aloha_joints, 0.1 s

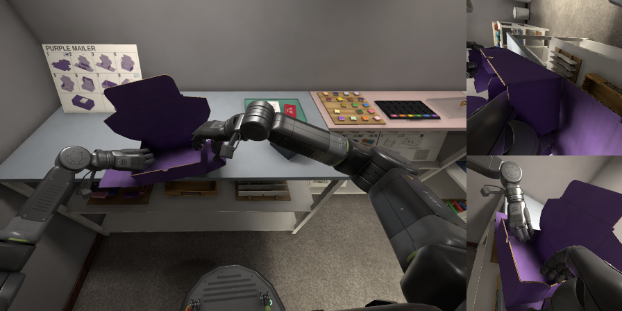R joints 68 28 -67 106 59 -56 17, 474 46 916, 9 21 -97, 53 82 23, 53, tips 17 13 125, 21 80 126, 4 80 126, -12 81 121, -27 84 109. L joints 27 46 -19 88 89 -61 -115, 542 290 800, 71 -9 -70, 20 98 7, 0, tips 16 -42 123, 16 -55 126, 4 -51 123, -12 -51 120, -27 -50 109. Torso joints 257. Base. Head -5 47. Camera 104 -6 1341, 63 -6 -77, -8 -100 1
[0.470, 0.802, -0.330, 1.542, 1.548, -1.067, -2.006, 0.00, 0.016, -0.042, 0.123, 0.016, -0.055, 0.126, 0.004, -0.051, 0.123, -0.012, -0.051, 0.120, -0.027, -0.050, 0.109, 1.187, 0.491, -1.178, 1.856, 1.036, -0.972, 0.289, 0.55, 0.017, 0.013, 0.125, 0.021, 0.080, 0.126, 0.004, 0.080, 0.126, -0.012, 0.081, 0.121, -0.027, 0.084, 0.109, 0.257, 0.000, 0.000, 0.000, -0.082, 0.813]

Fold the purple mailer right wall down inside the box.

[0.445, 0.789, -0.323, 1.529, 1.558, -1.043, -2.060, 0.00, 0.019, -0.068, 0.110, 0.020, -0.038, 0.119, 0.004, -0.046, 0.121, -0.012, -0.052, 0.120, -0.027, -0.051, 0.109, 1.122, 0.578, -1.146, 1.748, 1.369, -0.763, -0.196, 0.62, 0.015, 0.010, 0.125, 0.021, 0.082, 0.126, 0.004, 0.082, 0.126, -0.012, 0.083, 0.121, -0.027, 0.085, 0.109, 0.256, 0.000, 0.000, 0.000, -0.082, 0.813]
